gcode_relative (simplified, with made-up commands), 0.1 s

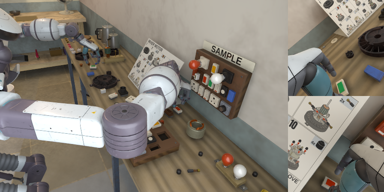R 905 -179 63, 0 1 -100, 100 6 0, 20, tips 22 30 154, 23 86 154, 9 54 93. L 628 518 62, 0 0 -100, -94 34 0, 34, tips 21 -20 153, 21 -96 155, 9 -54 92. Camera 314 -902 686, 39 74 -54, 90 -44 4

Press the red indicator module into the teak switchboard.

T1 G91 G1 X0.0 Y0.5 Z-2.9 A0.0 B0.0 C0.0 S19.4
T2 G91 G1 X-0.2 Y0.4 Z0.2 A0.0 B0.0 C0.0 S34.6
